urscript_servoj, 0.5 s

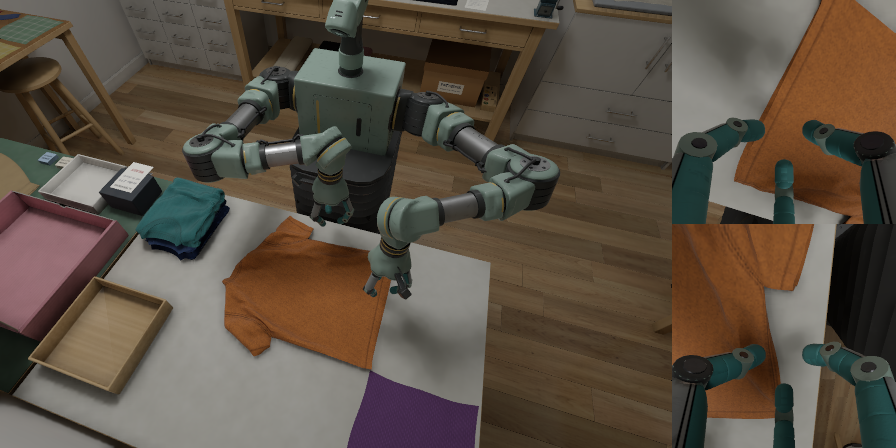R joints 97 7 -82 119 136 -118 4, 341 41 103, 5 1 -100, -85 52 -4, 39, tips 0 -27 146, 24 14 147, -24 14 147. L joints 108 45 -101 107 -113 100 -1, 502 221 104, 11 -3 -99, 85 -51 11, 39, tips 0 27 147, 24 -14 147, -24 -14 147. Torso joints 261. Base. Camera 886 226 863, -56 -17 -81, -29 96 0
servoj([1.6845, 0.1138, -1.4231, 2.0712, 2.3798, -2.0543, 0.0648]) # right
rq_move(185) # right
set_thumb([0.000, -0.027, 0.146]) # right
set_index([0.024, 0.014, 0.147]) # right
set_middle([-0.024, 0.014, 0.147]) # right
servoj([1.8809, 0.7866, -1.7663, 1.8653, -1.9770, 1.7440, -0.0198]) # left
rq_move(185) # left
set_thumb([0.000, 0.027, 0.147]) # left
set_index([0.024, -0.014, 0.147]) # left
set_middle([-0.024, -0.014, 0.147]) # left
set_torso([0.261])
set_base([0.000, 0.000, 0.0000])

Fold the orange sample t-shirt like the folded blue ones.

servoj([1.6087, 0.3182, -1.3421, 2.2487, 2.4756, -2.1563, -0.2495]) # right
set_index([0.023, 0.014, 0.147]) # right
set_middle([-0.023, 0.014, 0.147]) # right
servoj([1.8708, 0.8340, -1.7142, 2.0999, -1.9794, 1.8432, 0.4753]) # left
set_torso([0.256])
set_base([0.000, 0.000, 0.0001])
